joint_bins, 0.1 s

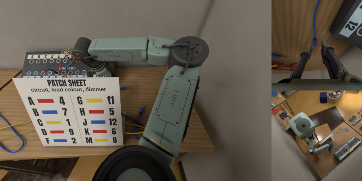R joints 36 114 -86 113 -87 99 -29, 693 104 903, 28 -31 -91, 93 31 18, 29. Torso joints 583. Base. Head -2 47. Camera 236 -3 1312, 68 -2 -73, -3 -100 0

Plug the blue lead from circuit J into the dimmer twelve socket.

125 130 123 132 122 129 135 61 128 128 128 128 128 128
